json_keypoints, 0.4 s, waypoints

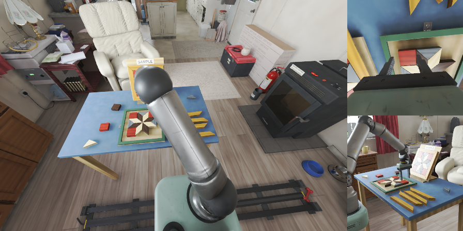R 567 226 61, 0 -1 -100, -100 1 -1, 61. Base. Camera 7 143 689, 62 -6 -78, -10 -99 0
{"arm": {"points": [566.4, 226.9, 181.1, 607.3, 225.3, 61.3, 526.6, 225.8, 60.9]}, "base": [0.0, 0.0, 0.000]}

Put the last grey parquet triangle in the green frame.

{"arm": {"points": [638.6, 89.4, 197.1, 675.7, 84.1, 77.3, 602.5, 92.2, 76.9]}, "base": [0.0, 0.2, 0.000]}
